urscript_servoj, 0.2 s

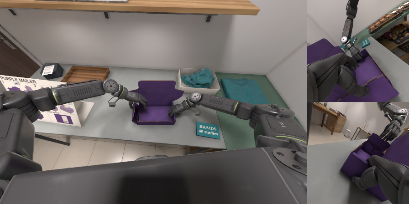R joints 46 52 -83 86 121 -49 -82, 395 -170 16, -17 18 -97, 3 98 18, 3, tips 15 33 103, 19 50 105, 3 49 103, -11 49 102, -24 51 92. L joints 74 43 -100 101 116 -41 -51, 426 48 139, -14 -14 -98, 0 99 -14, 60, tips 12 -2 104, 17 -74 106, 3 -75 105, -10 -75 103, -23 -76 91. Torso joints 806. Base. Head -6 57. Camera 123 -7 662, 53 -5 -84, -10 -100 0
servoj([0.7998, 0.9088, -1.4461, 1.5024, 2.1151, -0.8620, -1.4327]) # right
rq_move(244) # right
set_thumb([0.015, 0.033, 0.103]) # right
set_index([0.019, 0.050, 0.105]) # right
set_middle([0.003, 0.049, 0.103]) # right
set_ring([-0.011, 0.049, 0.102]) # right
set_little([-0.024, 0.051, 0.092]) # right
servoj([1.2951, 0.7438, -1.7462, 1.7562, 2.0178, -0.7113, -0.8934]) # left
rq_move(66) # left
set_thumb([0.012, -0.002, 0.104]) # left
set_index([0.017, -0.074, 0.106]) # left
set_middle([0.003, -0.075, 0.105]) # left
set_ring([-0.010, -0.075, 0.103]) # left
set_little([-0.023, -0.076, 0.091]) # left
set_torso([0.806])
set_base([0.000, 0.000, 0.0000])
set_head([-0.0982, 1.0015])

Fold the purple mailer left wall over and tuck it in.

servoj([0.7803, 0.8876, -1.4354, 1.4536, 2.1551, -0.8942, -1.4573]) # right
rq_move(255) # right
set_thumb([0.016, 0.059, 0.089]) # right
set_index([0.017, 0.034, 0.098]) # right
set_middle([0.004, 0.043, 0.100]) # right
set_ring([-0.010, 0.045, 0.100]) # right
servoj([1.2352, 0.8850, -1.6386, 1.7924, 2.1598, -0.7724, -1.0502]) # left
rq_move(82) # left
set_thumb([0.012, -0.003, 0.104]) # left
set_index([0.017, -0.070, 0.106]) # left
set_middle([0.003, -0.070, 0.105]) # left
set_ring([-0.010, -0.071, 0.103]) # left
set_little([-0.023, -0.069, 0.092]) # left
